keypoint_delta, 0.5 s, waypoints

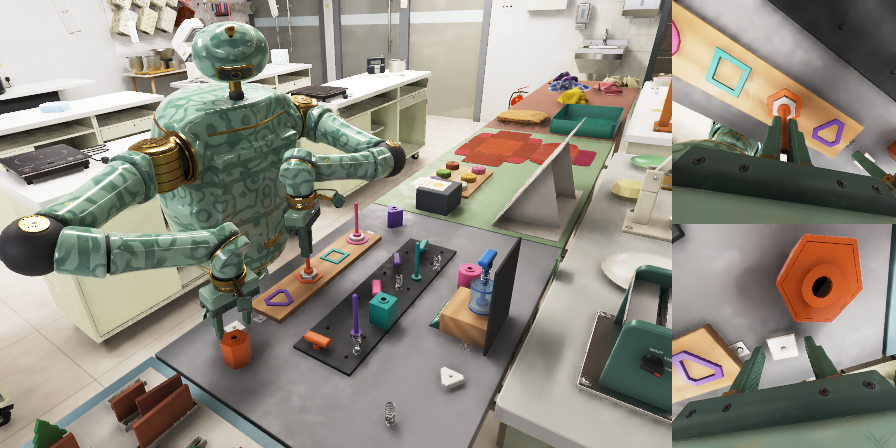R -247 596 708, -11 99 11, -71 0 -70, 55. L -97 528 890, 1 100 -1, -29 0 -96, 9. Base. Camera 616, -2 46 89, 100 5 0

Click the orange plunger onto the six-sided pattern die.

R501501498500500501500500501 L501500500502501510497501493 B500500500
